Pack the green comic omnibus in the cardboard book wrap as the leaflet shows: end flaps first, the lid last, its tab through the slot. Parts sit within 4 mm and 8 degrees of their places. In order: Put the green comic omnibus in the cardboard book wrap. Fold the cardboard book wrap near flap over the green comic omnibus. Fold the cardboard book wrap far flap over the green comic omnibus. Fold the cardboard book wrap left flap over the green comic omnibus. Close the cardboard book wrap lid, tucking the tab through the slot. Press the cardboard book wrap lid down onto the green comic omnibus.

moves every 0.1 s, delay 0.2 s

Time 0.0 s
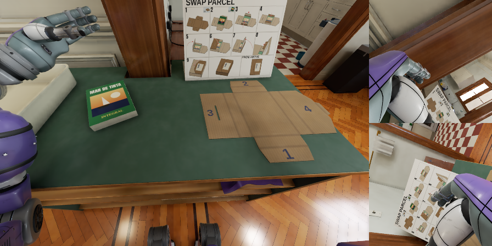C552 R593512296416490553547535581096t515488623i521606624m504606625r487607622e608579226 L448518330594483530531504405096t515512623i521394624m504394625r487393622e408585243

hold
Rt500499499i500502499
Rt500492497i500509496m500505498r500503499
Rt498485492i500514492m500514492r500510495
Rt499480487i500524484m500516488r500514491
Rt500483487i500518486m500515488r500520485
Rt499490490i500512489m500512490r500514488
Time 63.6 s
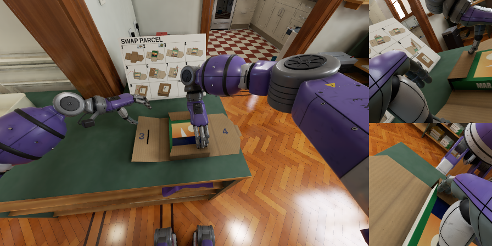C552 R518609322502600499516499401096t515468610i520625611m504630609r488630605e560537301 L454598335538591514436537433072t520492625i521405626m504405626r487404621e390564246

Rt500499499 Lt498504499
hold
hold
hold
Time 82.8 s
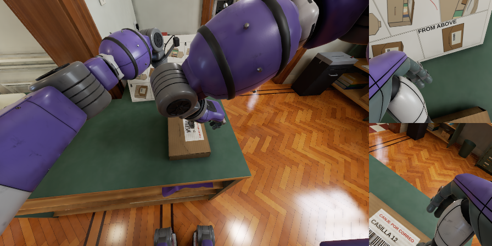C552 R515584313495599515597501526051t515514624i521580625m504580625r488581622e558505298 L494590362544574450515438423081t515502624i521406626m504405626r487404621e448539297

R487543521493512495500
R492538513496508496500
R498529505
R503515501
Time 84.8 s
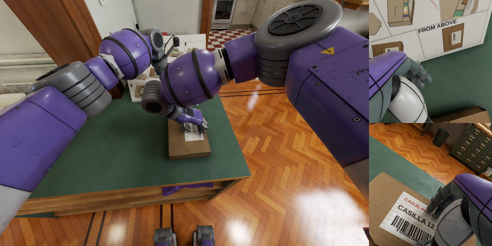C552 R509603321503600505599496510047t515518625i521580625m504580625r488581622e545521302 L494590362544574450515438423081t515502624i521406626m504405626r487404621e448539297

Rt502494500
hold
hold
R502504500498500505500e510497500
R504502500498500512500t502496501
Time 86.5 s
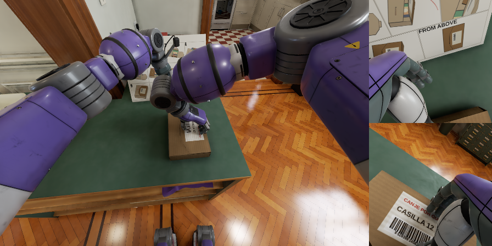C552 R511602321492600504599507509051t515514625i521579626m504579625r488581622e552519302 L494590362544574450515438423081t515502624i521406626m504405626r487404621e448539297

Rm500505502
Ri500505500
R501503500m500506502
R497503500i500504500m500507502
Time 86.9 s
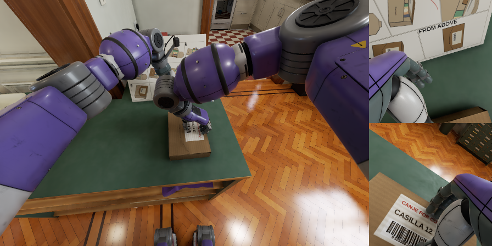C552 R512602321492600504599508509049t515514625i521578625m504577625r488581622e554519302 L494590362544574450515438423081t515502624i521406626m504405626r487404621e448539297

R493504499m500508502
R490504499i500502500m500508502
R489504499i500499500
R492505499i500498500m500502501
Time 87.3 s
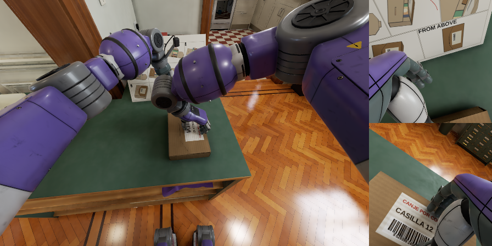C552 R510602321493600504599507508054t515514625i521582625m504583625r488581622e551520302 L494590362544574450515438423081t515502624i521406626m504405626r487404621e448539297

R496505499500499502500m500498501
Rm500494501
Rm500492501
R497504499500499502500m501491501
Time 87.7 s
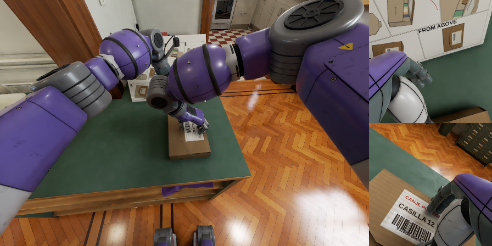C552 R508602321493600503599506509056t515514625i521580625m504588626r488581622e550520302 L494590362544574450515438423081t515502624i521406626m504405626r487404621e448539297

R492500497503492499500m501490500
R486496495507484496500m500488500
R482494493510477492500
R480494491512472489500m500500499e472495497
R478500489512471488500m500503500e474510498 Le498499499
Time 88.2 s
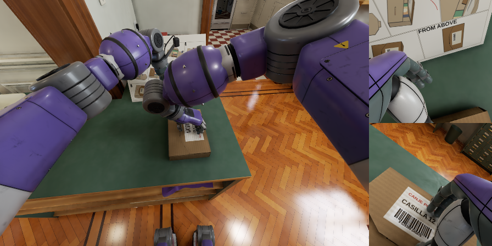C552 R505601320497600509597500525050t515514625i521580625m504578626r488581622e543517301 L494590362544574449515438423081t515502624i521406626m504405626r487404621e448539297

R478504490512472489500m500503500e480522499
R486506494508483493500m500502500e488521499
R494510497e496519500
R495506499500499500500e499514500
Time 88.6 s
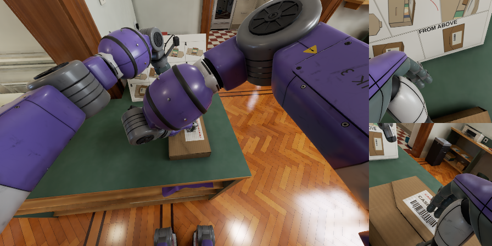C552 R497601316507596526579479558051t515514625i521580625m504579626r488581622e535523301 L494590362544574450515438423081t515502624i521406626m504405626r487404621e448539297

R494506500t501498500e499513500
R499505501500500500500t501495500e503512501
R505505501t503492501e506511501
R509505501t504491501
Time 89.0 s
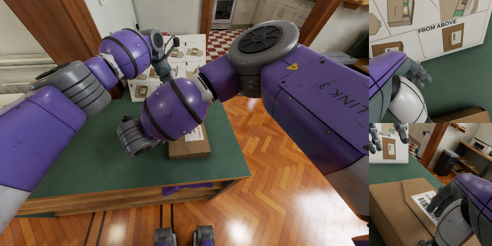C552 R494602316507596527577478560046t512520624i521580625m504580625r488581622e535528301 L494590362544574449515438423081t515502624i521406626m504405626r487404621e447539297

R509505502t503492501
R504505501t501493501
R497506501e497510499
R493506500e496514499
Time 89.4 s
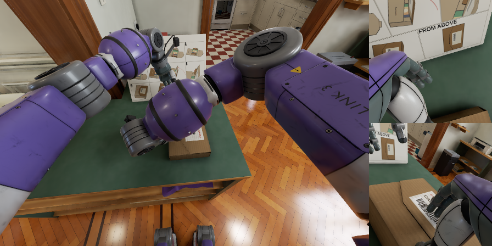C552 R497602316506596527577478561052t517513624i521580625m504580625r488581622e538528302 L494590362544574450515438423081t515502624i521406626m504405626r487404621e447539297

R491506499e493515498
hold
Rt503489500
Rt504488500
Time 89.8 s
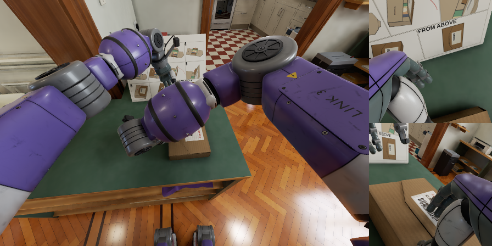C552 R494602316506596527577478560047t513519624i521580625m504580625r488581622e537532301 L494590362544574450515438423081t515502624i521406626m504405626r487404621e447539297

Rt504486500
R500504501499502501500t504485501
R508499503495506506500t505485501e514489503
R520495505491511512500t505485501e531484504
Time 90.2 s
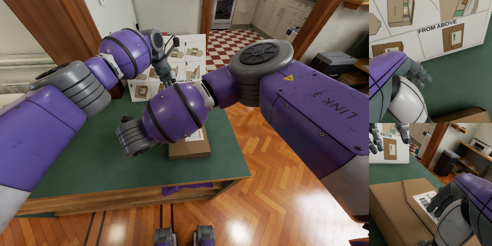C552 R494602316506596527577478560048t514517624i521580625m504580625r488581622e537532301 L494590362544574450515438423081t515502624i521406626m504405626r487404621e447539297

R537491509488516515500t502493500e556483503
R550491512486517518500t498506500e572479498
R560496515485518519500t497509500e583484489
R560504514485518519500t497508500e582497480
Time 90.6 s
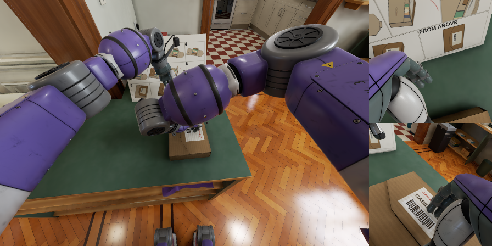C552 R508599319490599511589504545060t518505625i521580625m504580625r488581622e558525302 L494590362544574450515438423081t515502624i521406626m504405626r487404621e447539297

R553514512484519520500e572514475
R542524507484519520500e556524475
R522523504490512513500t500501500
R504517501497504505500
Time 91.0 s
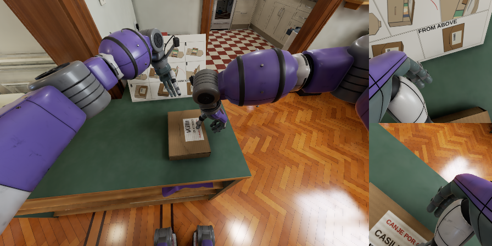C552 R528604323462593496591538515053t515513625i521580625m504580625r488581622e588529292 L494590362544574450515438423081t515502624i521406626m504405626r487404621e447539297

R496509499
hold
R498506499t501501500
R498506499
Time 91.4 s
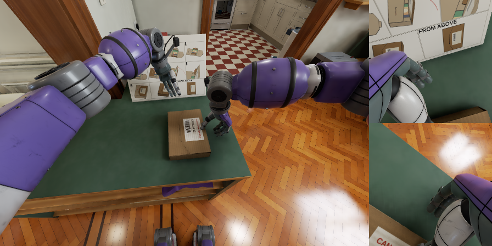C552 R529607323457590495589543511053t514513624i521580625m504580625r488581622e590531291 L494590362544574450515438423081t515502624i521406626m504405626r487404621e447539297

R497506499t502502500
R494508498
R491510498499500498500
R491510497t503502501
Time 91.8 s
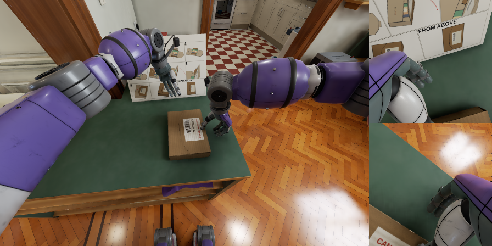C552 R529607323456590495589544511052t514513624i521580625m504580625r488581622e590531291 L494590362544574450515438423081t515502624i521406626m504405626r487404621e447539297

hold
hold
R496509498t504503501
R497507498
R501498499
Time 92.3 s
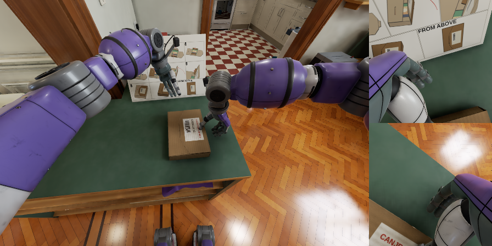C552 R528608323455589495589545510053t514512624i521580625m504580625r488581622e590532292 L494590362544574450515438423081t515502624i521406626m504405626r487404621e447539297

R507485498501499496500t504504501
R513469493505496493500
R517458484508492489500t499500500
R518455479509489487500t498498500
R518455479509489487500
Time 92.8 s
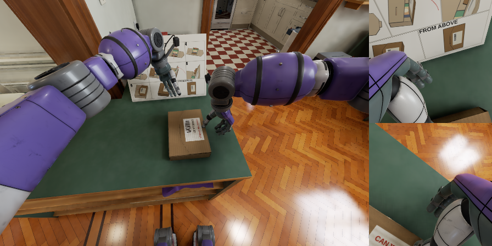C552 R532599321461592497591539516049t518516625i521580625m504580625r488581622e593525289 L494590362544574449515438423081t515502624i521406626m504405626r487404621e448539297

R518455479509489488500t498498500e511471489
R516458480509489489500e508469488
R511473487506493492500e504476492
R504490495
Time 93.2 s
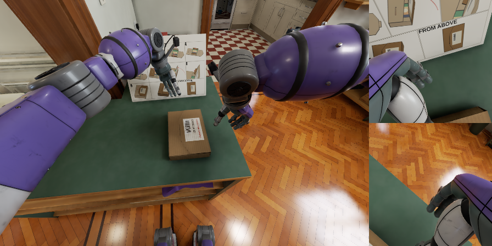C552 R540581312478597505592519534051t515514625i521580625m504580625r488581622e598514284 L494590362544574449515438423081t515502624i521406626m504405626r487404621e448539297

hold
R500501501499500500500
hold
hold
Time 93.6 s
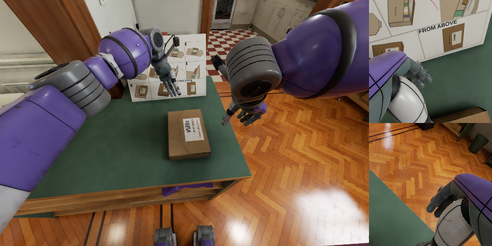C552 R542576310482598508591514538052t515513625i521580625m504580625r488581622e598511283 L494590362544574449515438423081t515502624i521406626m504405626r487404621e448539297

hold
R500500500
hold
hold
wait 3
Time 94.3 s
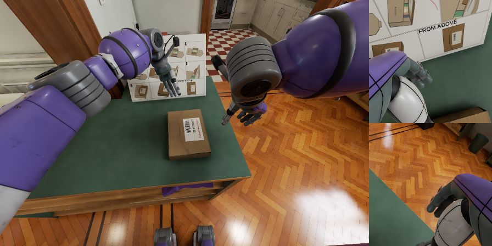C552 R542576310482598507591514538052t515513625i521580625m504580625r488581622e598511283 L494590362544574449515438423081t515502624i521406626m504405626r487404621e447539297

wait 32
R483511505502498496500e476497517
R467522510504497492500e448495532
R459527513505497490500e435499535
R459526513505496490500e432500528
R460527512505496490500e431504522
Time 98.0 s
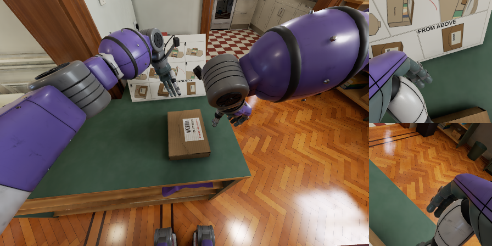C552 R531584314491599511591503542052t515513625i521580625m504580625r488581622e581511294 L494591362544574449515438423081t515502624i521406626m504405626r487404621e448539297

R461527512506496490500
R461526512506496490500
R462527511505497491500
R473525506503498495500
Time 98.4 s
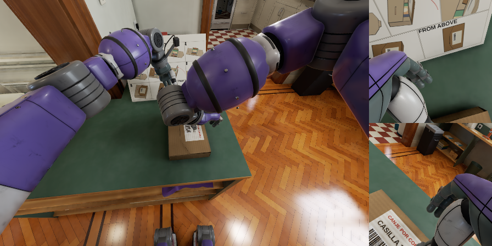C552 R515595319506598518588486546052t515513625i521580625m504580625r488581622e554515301 L494590362544574450515438423081t515502624i521406626m504405626r487404621e447539297

R486521502
R498509500
R504502500
R506505501t501497500
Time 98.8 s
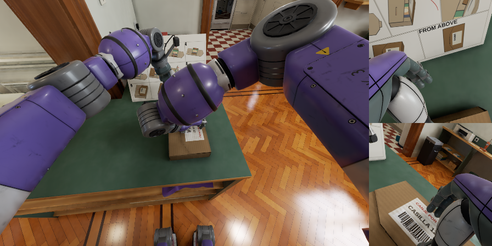C552 R508601321509597521586482547049t514516624i521580625m504580625r488581622e543521302 L494590362544574450515438423081t515502624i521406626m504405626r487404621e448539297

R506508501
R503505500500500499500
R501502500t501500500
R498505500
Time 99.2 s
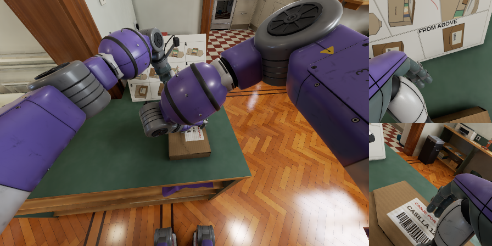C552 R509601321508597521586482548053t516513624i521580625m504580625r488581622e545521302 L494590362544574450515438423081t515502624i521406626m504405626r487404621e448539297

R497508500
R500505500
R504501501
R506504501t501496501
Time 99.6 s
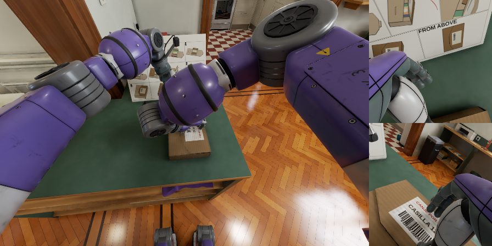C552 R508602321509597521586482548049t515516623i521580625m504580625r488581622e544521302 L494590362544574450515438423081t515502624i521406626m504405626r487404621e448539298

R506506501t501497501
R503497500
R501487500
R499485501t500500501
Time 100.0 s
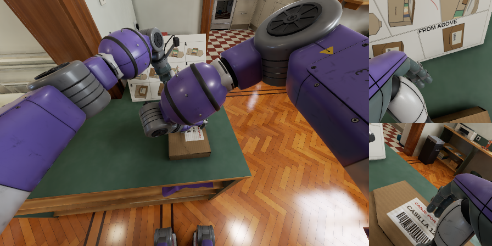C552 R509601321509597521586482548053t516512624i521580625m504580625r488581622e545520302 L494590362544574450515438423081t515502624i521406626m504405626r487404621e448539297

Rt499501500
Rt499502500
hold
R500502500
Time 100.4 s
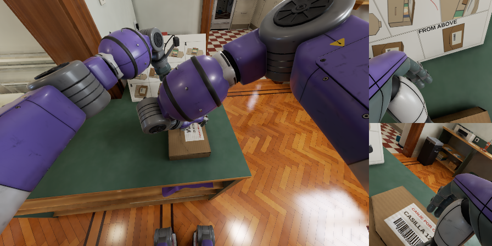C552 R509597321510597521586481548053t515513625i521580625m504580625r488581622e545518302 L494590362544574450515438423081t515502624i521406626m504405626r487404621e447539297

R498513500
R497522499
R499513500
R503502500
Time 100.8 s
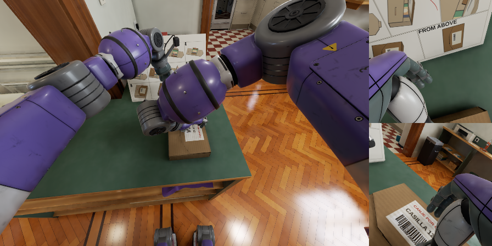C552 R508601321510597521586481547051t514514624i521580625m504580625r488581622e543521302 L494590362544574450515438423081t515502624i521406626m504405626r487404621e447539297

R506505501
R506508501t500498500 L499499499501500501500
R503499500 L489494491504503503500
R502487499 L478490482507505505500
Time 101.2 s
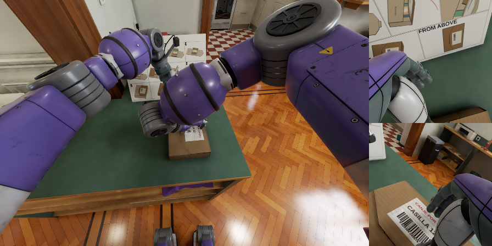C552 R509601321508597521586482548053t516512624i521580625m504580625r488581622e545521302 L494590361544575450516439422081t515502624i521406626m504405626r487404621e447539297

R512473494t499501500 L471487476508506507500
R527463485 L470485472509507507500
R537459480 L472484472509508507500
R538459480e531454486 L472485473509508507500
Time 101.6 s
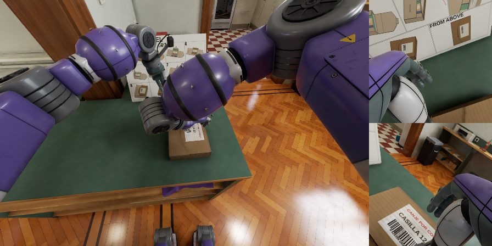C552 R514592318509597521586481548053t515513625i521580625m504580625r488581622e552514301 L484585352533584456514450415081t515502624i521406626m504405626r487404621e426539292

R539459480e527441478 L470485474509508508500
R537461480e528447474 L471486474508507507500
R525474486e522471482 L481491482505505505500
R511490494 L493497493
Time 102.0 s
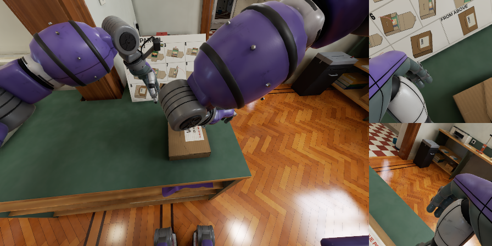C552 R530575310509597522586481548052t515513625i521580625m504580625r488581622e565494293 L471580342519592466509464407081t515502624i521406626m504405626r487404621e409537284

hold
hold
R499500500
hold
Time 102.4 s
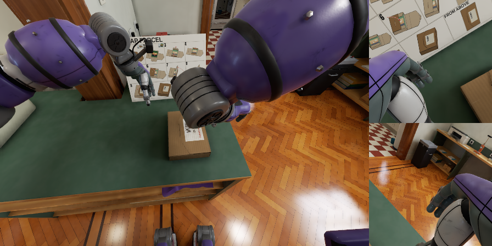C552 R532573308509597521586481548052t515513625i521580625m504580625r488581622e567491291 L469579340517593467508465407081t515502624i521406626m504405626r487404621e407536282

hold
L500499501
hold
hold
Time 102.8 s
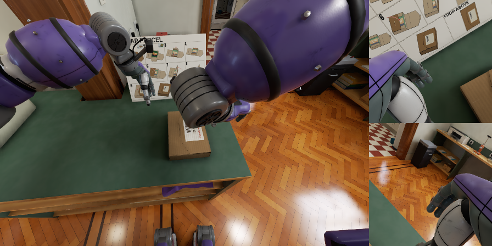C552 R532573308510597521586481548052t515513625i521580625m504580625r488581622e567491291 L469579340517593466508465407081t515502624i521406626m504405626r487404621e407536282

hold
hold
hold
hold
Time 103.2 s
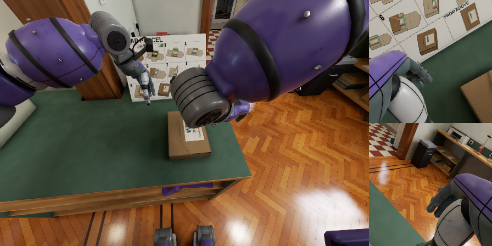C552 R532573308510597521586481548052t515513625i521580625m504580625r488581622e567491291 L469578340517593466508465407081t515502624i521406626m504405626r487404621e407536282

hold
hold
hold
hold
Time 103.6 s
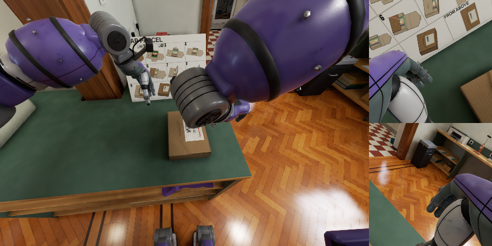C552 R532573308510597521586481548052t515513625i521580625m504580625r488581622e567491291 L469578340517593466508465407081t515502624i521406626m504405626r487404621e407536282

done
